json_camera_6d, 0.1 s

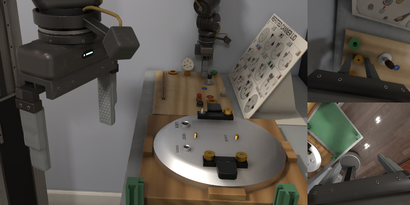R -93 39 454, -2 90 43, -50 36 -78, 110. L 205 -123 1523, -2 90 43, -5 43 -90, 37. Base. Camera 567, 2 -90 -43
{"right": {"position": [-0.093, 0.039, 0.454], "rotation": [0.864, 0.231, -0.447, -0.503, 0.364, -0.784], "gripper": 0.110}, "left": {"position": [0.205, -0.123, 1.523], "rotation": [0.999, 0.038, -0.033, -0.046, 0.429, -0.902], "gripper": 0.037}, "base": [0.000, 0.000, 0.000]}

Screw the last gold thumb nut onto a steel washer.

{"right": {"position": [-0.093, 0.039, 0.454], "rotation": [0.864, 0.231, -0.447, -0.503, 0.364, -0.784], "gripper": 0.110}, "left": {"position": [0.205, -0.123, 1.523], "rotation": [0.999, 0.038, -0.033, -0.046, 0.429, -0.902], "gripper": 0.015}, "base": [0.000, 0.000, 0.000]}
